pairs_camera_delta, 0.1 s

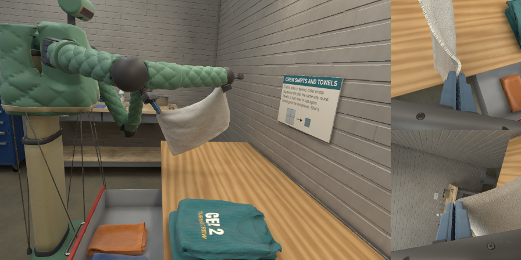R 153 -258 1321, 5 -3 100, 39 92 0, 2. L -206 -103 1336, 52 85 2, -31 21 -93, 3. Base. Camera 1387, 7 -97 -24

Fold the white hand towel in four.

R: position x=+1 y=+20 z=-3 rotation rx=-0.3 ry=-0.2 rz=+0.6 grip=-2 | L: position x=-11 y=-17 z=+21 rotation rx=+0.5 ry=+4.4 rz=+3.1 grip=-1 | base forward=+0 left=+0 turn_left=+0.0
